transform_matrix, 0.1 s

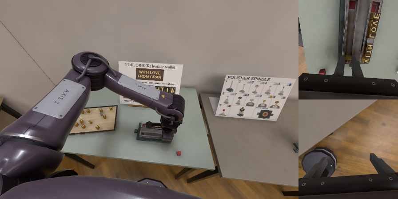R 223 -641 85, 0 0 -100, -39 -92 0, 110. L 402 -21 67, 14 1 -99, 99 9 14, 16. Base. Head 11 49. Camera 131 12 655, 64 13 -75, 20 -98 0
right matrix: 0.922 -0.387 0.004 0.223 -0.387 -0.922 0.003 -0.641 0.003 -0.004 -1.000 0.085; gripper: 0.110
left matrix: -0.095 0.986 0.140 0.402 0.996 0.094 0.013 -0.021 -0.001 0.141 -0.990 0.067; gripper: 0.016
base: 0.000 0.000 0.000
head: 0.199 0.850

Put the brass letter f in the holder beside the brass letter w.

right matrix: 0.922 -0.387 0.004 0.223 -0.387 -0.922 0.002 -0.640 0.003 -0.004 -1.000 0.085
left matrix: -0.090 0.992 0.090 0.402 0.996 0.089 0.012 -0.022 0.004 0.091 -0.996 0.064; gripper: 0.000
head: 0.196 0.850
